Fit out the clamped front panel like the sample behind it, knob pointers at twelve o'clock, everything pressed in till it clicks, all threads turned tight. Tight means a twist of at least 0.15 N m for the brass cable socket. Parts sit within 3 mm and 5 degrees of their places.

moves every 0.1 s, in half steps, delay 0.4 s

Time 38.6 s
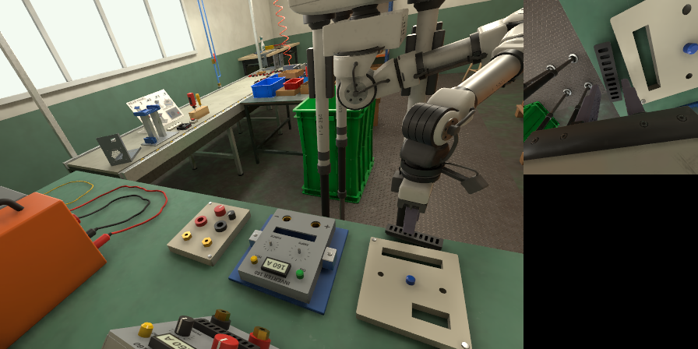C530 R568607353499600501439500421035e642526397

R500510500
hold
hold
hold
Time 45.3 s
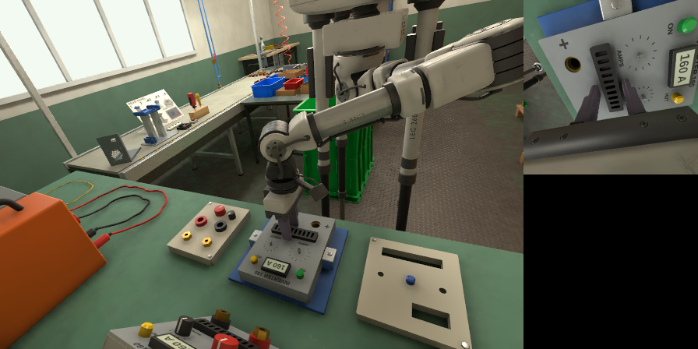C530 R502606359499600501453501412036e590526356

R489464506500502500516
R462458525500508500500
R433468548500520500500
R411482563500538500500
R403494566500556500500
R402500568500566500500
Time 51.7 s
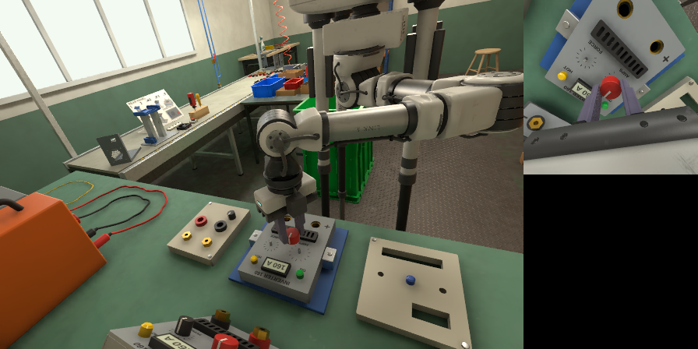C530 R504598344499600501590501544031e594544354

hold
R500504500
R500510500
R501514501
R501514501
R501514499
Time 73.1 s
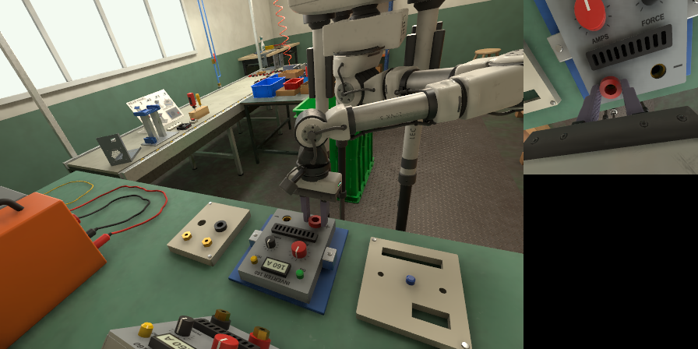C530 R518605364497600497415499553033e608538361

R500504500501500501511
hold
R500504500500500500500
hold
R499500499
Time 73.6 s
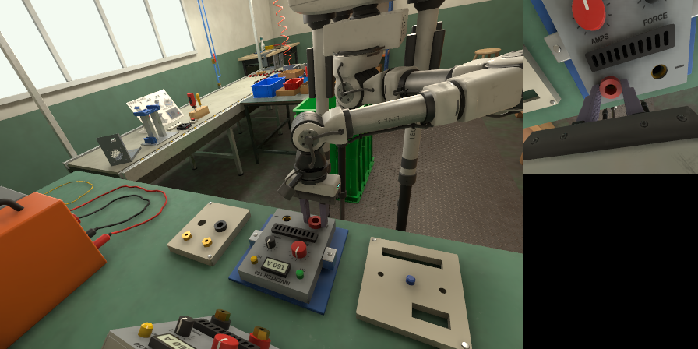C530 R518606364499600500415499553033e607538360

hold
hold
hold
R500484500
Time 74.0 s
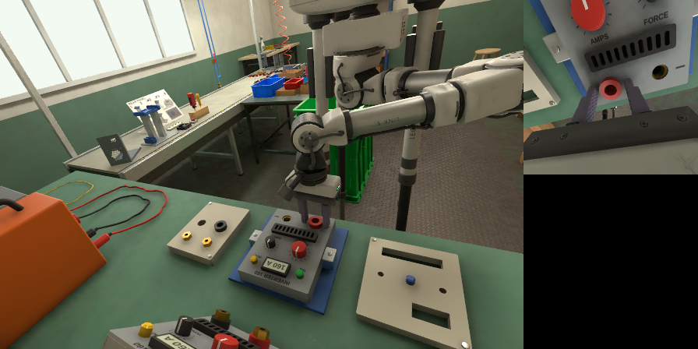C530 R518606364499600500415499553044e607539360

R493466502
R465458506500498500500
R434464514500494500506
R408478519501484499500
R395488522500474500500
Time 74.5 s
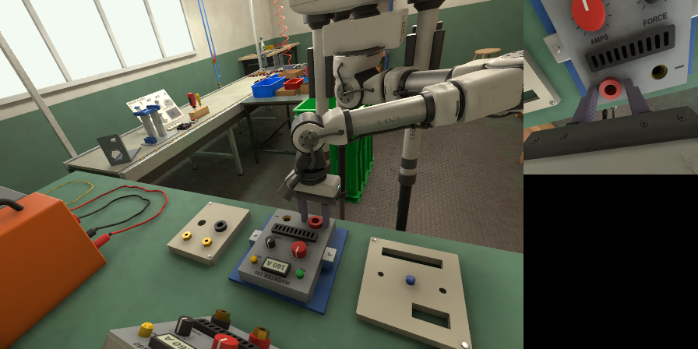C530 R518604364499600500415499553044e607537360

R391496523500466500500
R392498522500464500500
R394500523500464500500
R394500523500464500500
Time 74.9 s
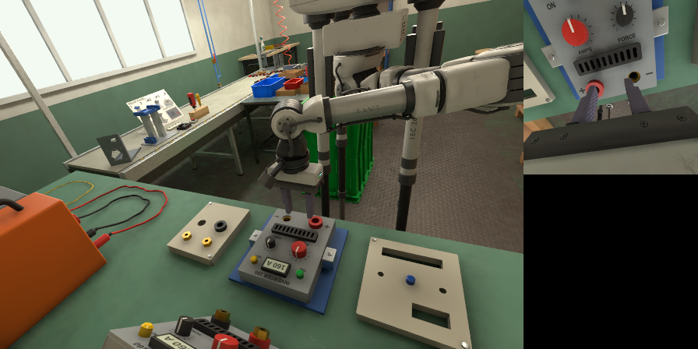C530 R504598366500600500412500547045e590533355

R391500523499464501500
R394502523500466503500e396508506
R403506521500474503500
R420512517500484500500
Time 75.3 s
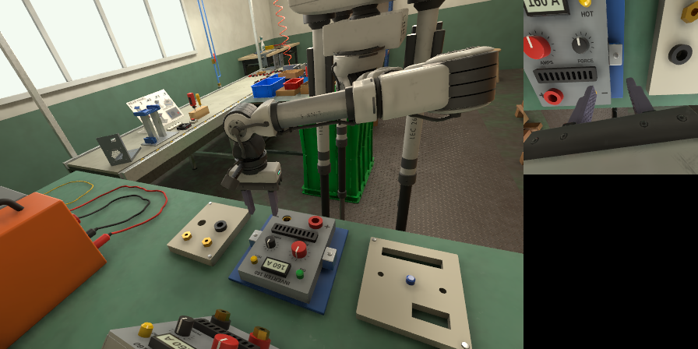C530 R485597370500600501404500527050e572531352

R445520510
R469522505
R489516501
hold
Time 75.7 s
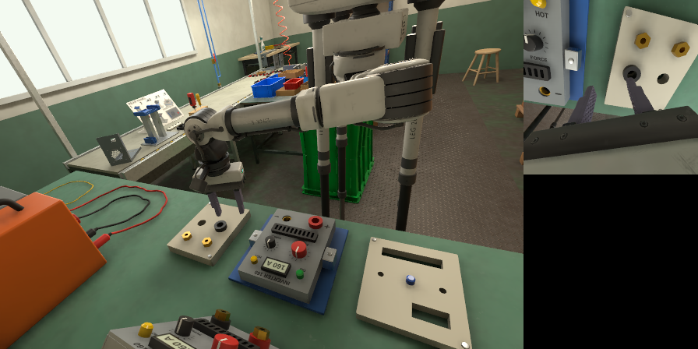C530 R462598375500600501400500503050e547532354

hold
hold
R500512500
R500524500
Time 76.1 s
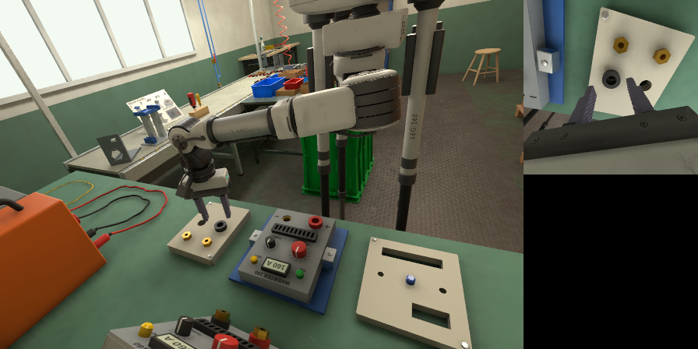C530 R456602376500600501400500501050e542534355

R499532501
R500532500
R500528500
R500520500
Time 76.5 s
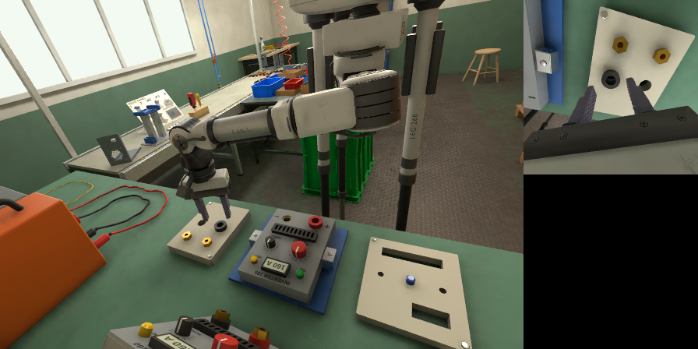C530 R456603376500600501400500501050e542535355

R500510500
hold
hold
R500500500500500500460
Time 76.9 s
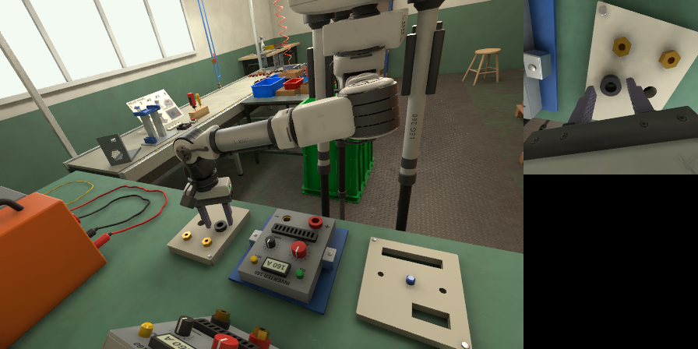C530 R456609376500600501400500501050e542537354

R500500500500500500460
R500500500500500500460
hold
R500500500500500500460
R500500500500500500490
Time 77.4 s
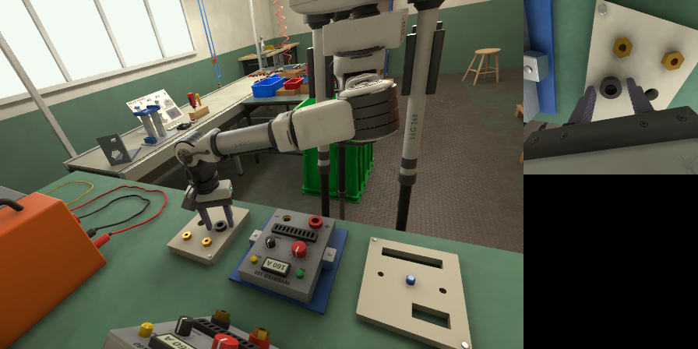C530 R456610376500600501400500501050e542538354

R500500500500500500490
R500500500500500500490
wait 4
R500484500
R503464500
R520444499
R542436498499500501500
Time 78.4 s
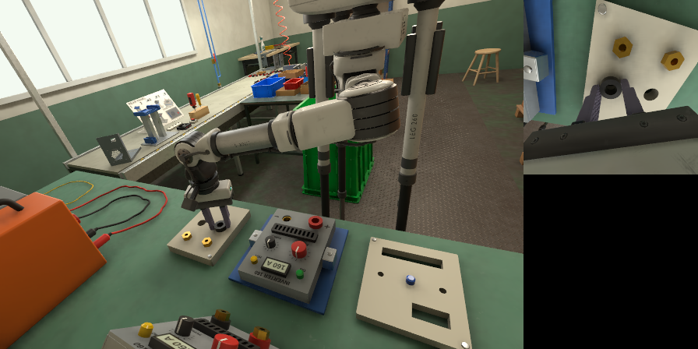C530 R456610376500600501400500501033e542538354

R570446493496498502500
R590464492493498499500
R603484490490500499500
R606494490490500499500e600484499
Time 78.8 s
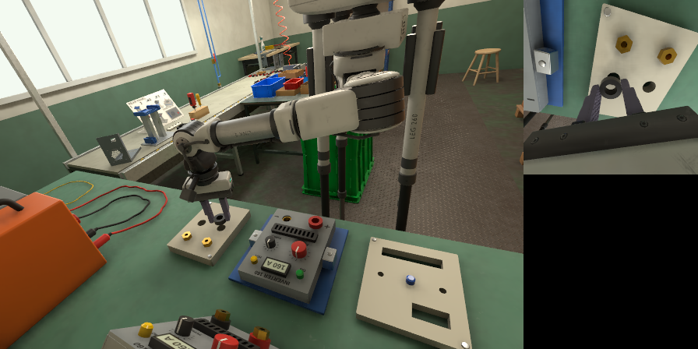C530 R460600376499600500400499501033e546533354

R607502491490500499500
R604506491490500499500
R593514492
R576520493496500499500
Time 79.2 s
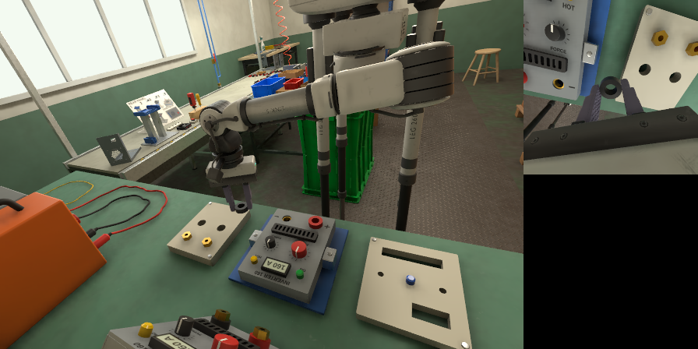C530 R476596375499600495400499501033e560527353

R549528496
R523528499
R506520500
hold
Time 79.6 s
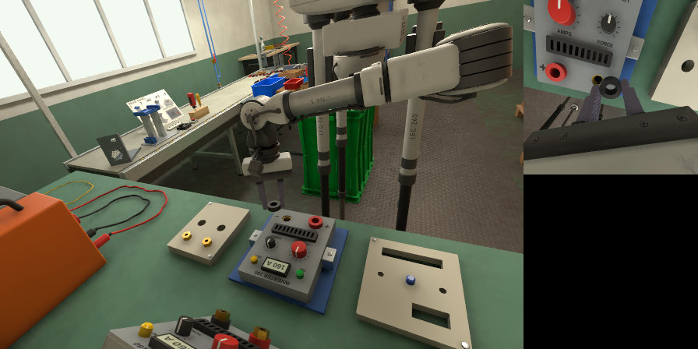C530 R498598373499599489400499501033e584526355

hold
R500500500
hold
R501504499
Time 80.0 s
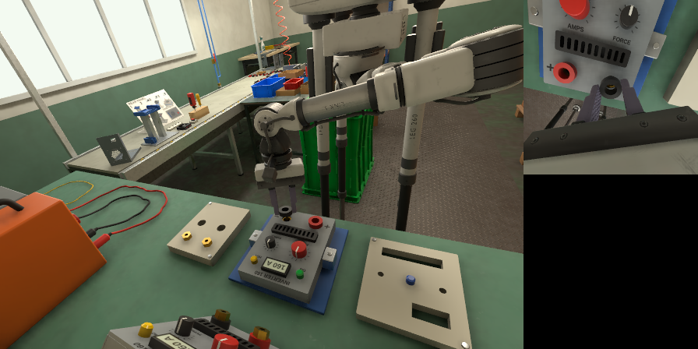C530 R501602373499599488400499501033e586527355

R501510499
R500514497
R499514499
R499510501
R500508506
R500504506506500500500
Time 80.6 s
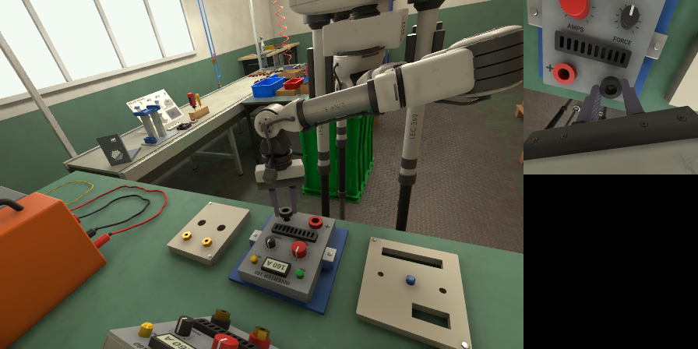C530 R501603372499599488400499501033e586527355

R500504503514500499500
R501504501520500499500
R501504501518500500500
R500504500
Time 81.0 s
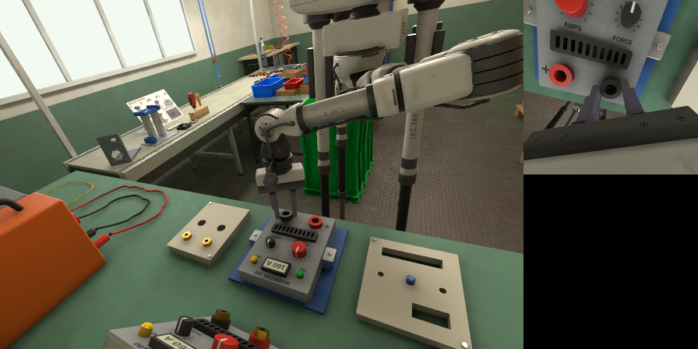C530 R501605373499599488400499501033e585528355

R500504500506500500500
hold
hold
R500504500500500500511
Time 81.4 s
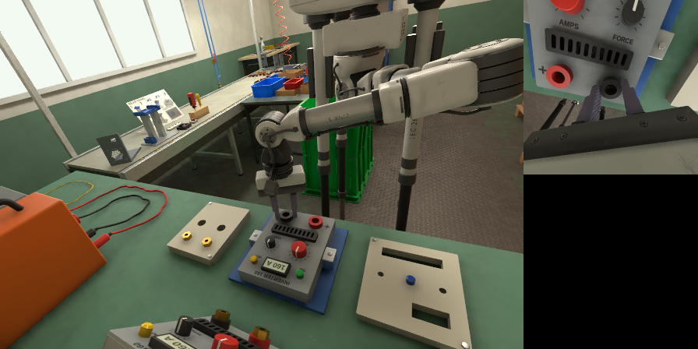C530 R501606373499600499400499501033e588532354

hold
hold
hold
hold
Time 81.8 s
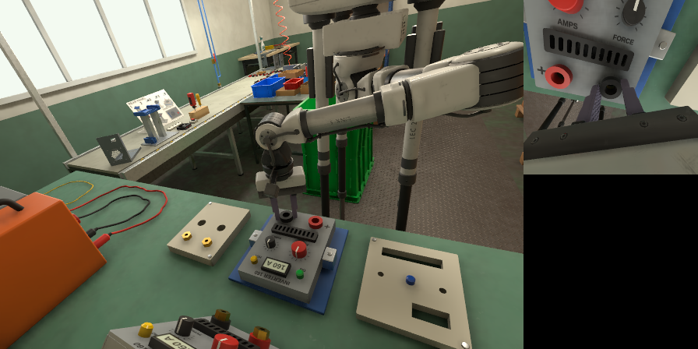C530 R501606373500600501400500501033e587533354

hold
R500482500
R494466497500500500494
R468458493500496500500
R437464489500492500500
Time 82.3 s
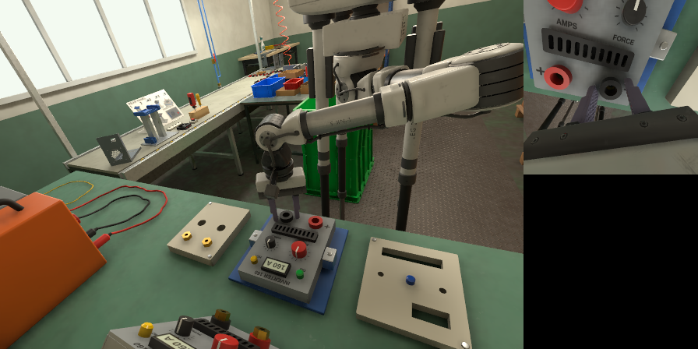C530 R501606373500600501400500501044e587533354

R416476486500482500500
R411488485500472500500
R414496485500466500500
R415498484499464501500
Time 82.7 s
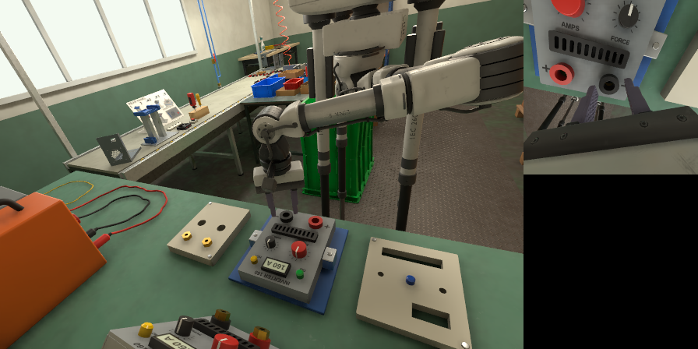C530 R497600372499600501400499499044e582530354

R415500484499464501500
R415500484499464501500
R414500485500466500500
R414502485500466500500e418512510
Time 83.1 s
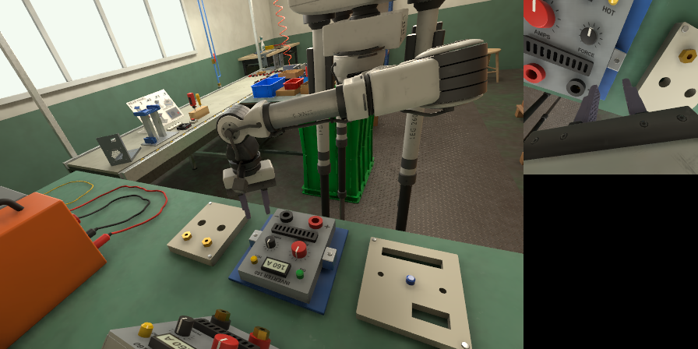C530 R480598369500600501402500480038e565529353

R418506486500472500500e426518511
R427512489499482501500
R449518492499492501500
R470522495
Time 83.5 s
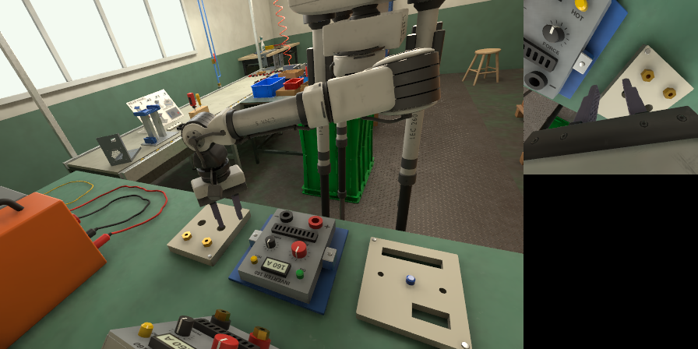C530 R463598365500600501410501457038e549530354

R490516496
hold
R500500500
hold
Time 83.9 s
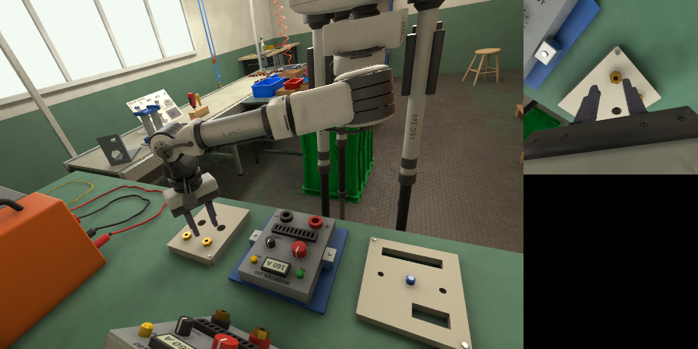C530 R450601363500600501415501447038e538533356

R500500500
R500506500
R500516500
R500528500
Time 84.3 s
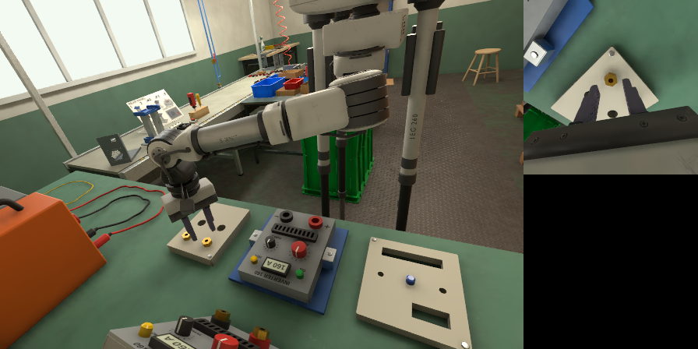C530 R449602363500600501415500447038e538534356

R500534500
R500530500
R500524500
R500516500
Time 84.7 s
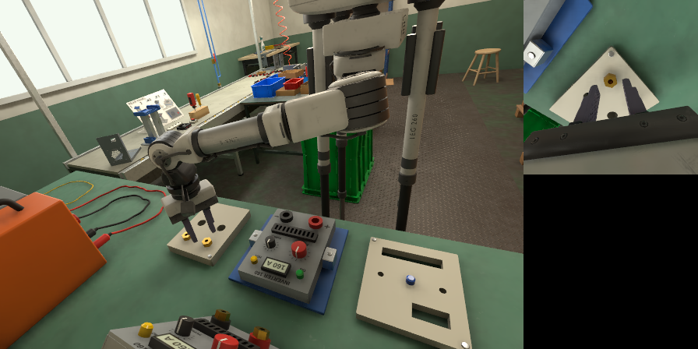C530 R449605363500600501415500447038e538535356

hold
hold
R500500500500498500462
hold
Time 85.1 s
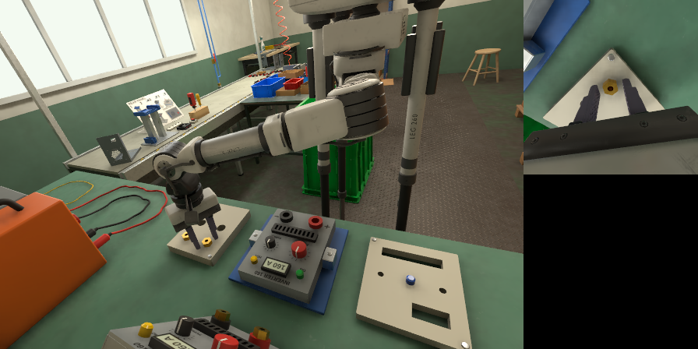C530 R449610363500600501415500447038e537538356

R500500500500500500500
hold
hold
hold
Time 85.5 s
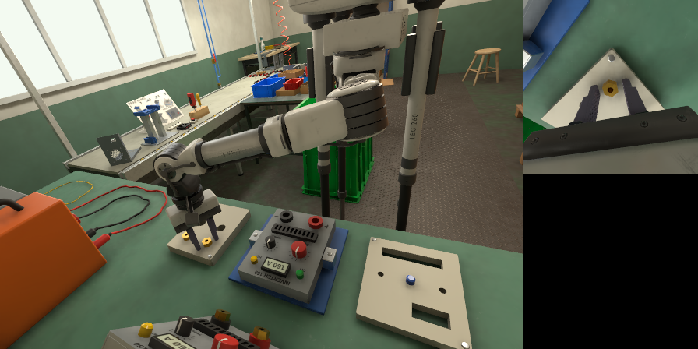C530 R449610363500600501416500446031e537538356

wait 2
R500482500
R501460501
R510432501
R524418500
R554426500
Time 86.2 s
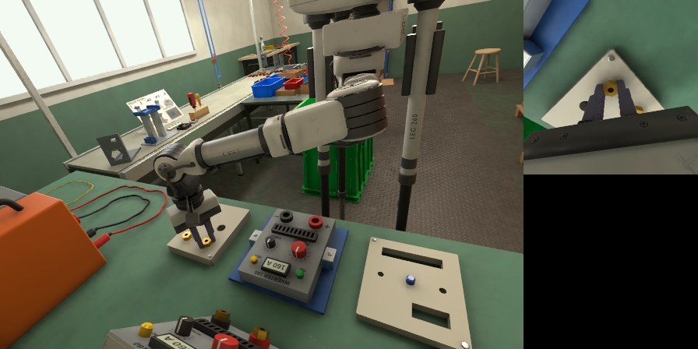C530 R449609363500600501416500446021e537537356

R584446500
R605472500500498500500
R612488501
R615498501501498499500e612490495
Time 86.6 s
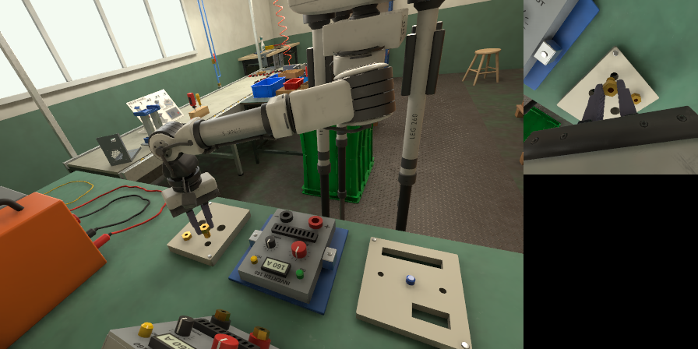C530 R454595363499600500415500447021e543529356

R615500501501498499500e612496501
R615502501501496499500
R615502501
R615502501501498499500
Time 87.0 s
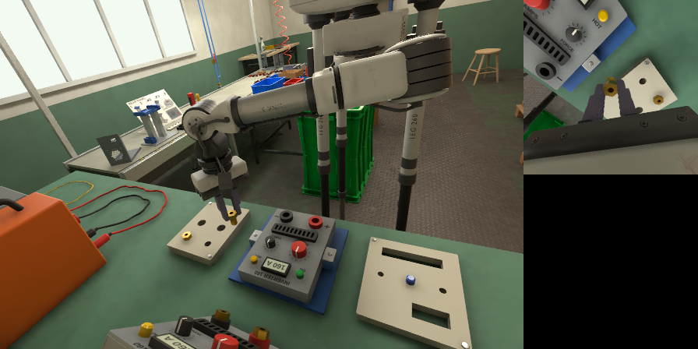C530 R475591363499600500416499446021e565524354

R612502501
R603504501501498499500
R588506501
R561514501
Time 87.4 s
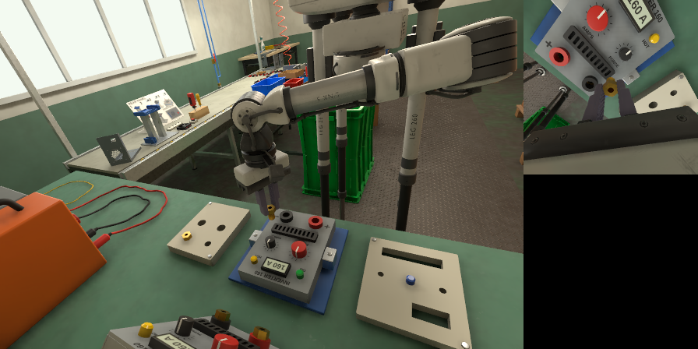C530 R498591363499600500417499444021e588523357

R535518499e533516511
R514514499
hold
R500502500
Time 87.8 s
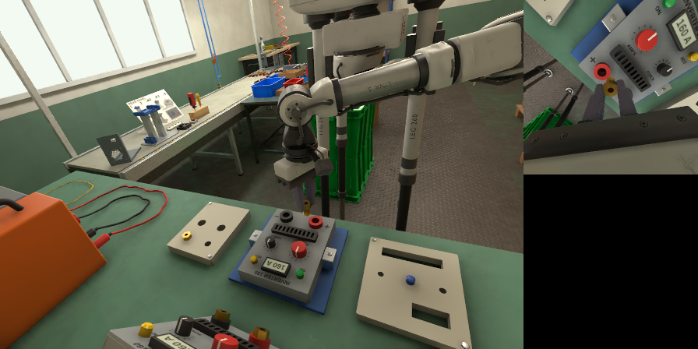C530 R516593364499600501418500443021e605524363

hold
hold
R500504500
R500510500
R500514500
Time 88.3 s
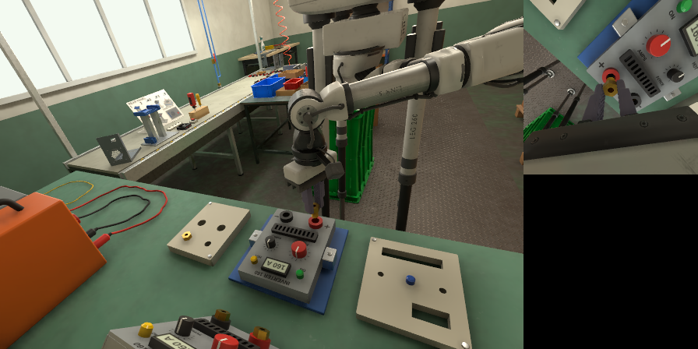C530 R518595364500600501418500443021e607526363

R499516499
R499518499
R500520500
R500516500
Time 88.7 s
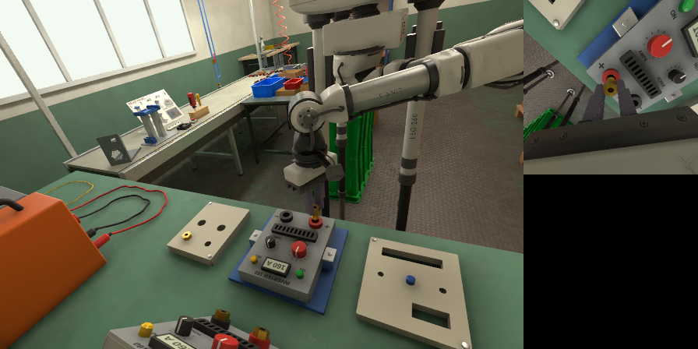C530 R518596364500600501418500443021e607526363

R500514500
R500512500
R500510500
hold
